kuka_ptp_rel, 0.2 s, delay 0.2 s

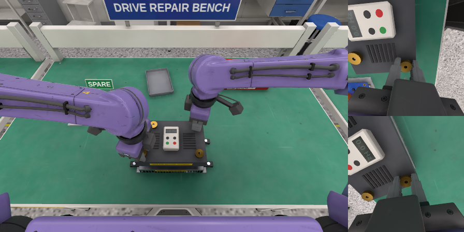R joints 122 35 69 119 -41 -91 29, 394 -78 134, 0 0 -100, 97 -26 0, 23. L joints 123 43 74 139 -41 -92 12, 295 92 134, 0 -1 -100, -96 27 0, 23. Torso joints 721. Base. Head 0 56. Camera 122 -1 575, 57 0 -82, 0 -100 0

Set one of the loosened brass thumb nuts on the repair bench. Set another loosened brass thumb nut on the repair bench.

R: PTP_REL {A1 -4.74, A2 0.83, A3 4.70, A4 0.30, A5 -0.92, A6 -4.48, A7 -21.09}
R: GRIP(14.1)
L: PTP_REL {A1 5.58, A2 -1.53, A3 -4.26, A4 0.42, A5 1.07, A6 4.81, A7 20.83}
L: GRIP(14.1)
